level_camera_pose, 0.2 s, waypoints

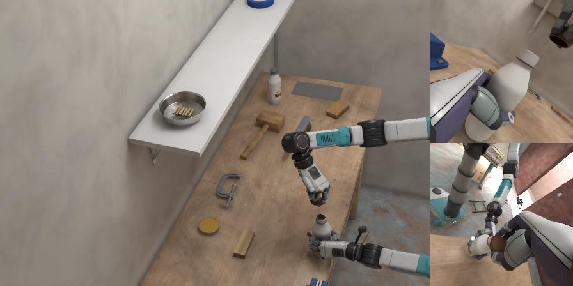R 235 1413 1345, -6 100 -1, 63 3 -77, 28, tips 15 22 122, 25 65 123, 5 66 123, -8 28 65, -17 31 56. L 241 1582 1334, -35 28 90, 94 3 35, 45, tips 18 -14 122, 21 -78 123, 4 -70 123, -13 -74 119, -28 -75 107. Camera 1661, -5 64 76, 100 8 0
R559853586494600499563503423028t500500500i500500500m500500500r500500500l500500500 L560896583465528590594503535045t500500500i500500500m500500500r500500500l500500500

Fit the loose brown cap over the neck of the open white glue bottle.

R562854580499600500575500434014t504534487i496481494m500484493l501500501 L560896583465528590594503535030t496470491i500510499m500517494r501505499l501504500
